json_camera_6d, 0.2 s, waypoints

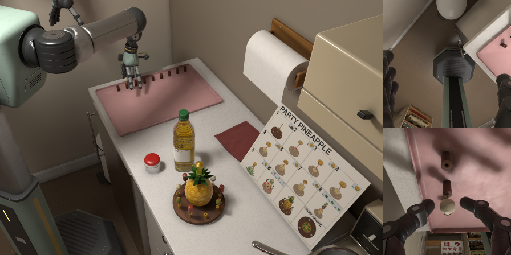R -315 -238 1805, -23 80 56, 52 58 -62, 32, tips 0 -25 145, 23 102 129, 0 24 146, -23 103 129. L -562 -474 1693, 0 73 68, 93 25 -26, 126, tips 0 76 145, 23 -74 147, 0 -74 147, -23 -74 147. Base. Camera 1113, 0 -73 -68
{"right": {"position": [-0.315, -0.238, 1.805], "rotation": [0.824, -0.147, 0.547, 0.519, 0.583, -0.625], "gripper": 0.032, "thumb": [0.000, -0.025, 0.145], "index": [0.023, 0.102, 0.129], "middle": [0.000, 0.024, 0.146], "ring": [-0.023, 0.103, 0.129]}, "left": {"position": [-0.562, -0.474, 1.693], "rotation": [0.362, -0.632, 0.686, 0.932, 0.249, -0.263], "gripper": 0.126, "thumb": [0.000, 0.076, 0.145], "index": [0.023, -0.074, 0.147], "middle": [0.000, -0.074, 0.147], "ring": [-0.023, -0.074, 0.147]}, "base": [0.000, 0.000, 0.000]}

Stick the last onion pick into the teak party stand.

{"right": {"position": [-0.314, -0.238, 1.805], "rotation": [0.825, -0.148, 0.546, 0.519, 0.583, -0.625], "gripper": 0.028, "thumb": [0.000, -0.022, 0.145], "index": [0.023, 0.102, 0.129], "middle": [0.000, 0.021, 0.146], "ring": [-0.023, 0.103, 0.129]}, "left": {"position": [-0.562, -0.474, 1.693], "rotation": [0.362, -0.631, 0.686, 0.932, 0.249, -0.263], "gripper": 0.126, "thumb": [0.000, 0.076, 0.145], "index": [0.023, -0.074, 0.147], "middle": [0.000, -0.074, 0.147], "ring": [-0.023, -0.074, 0.147]}, "base": [0.000, 0.000, 0.000]}
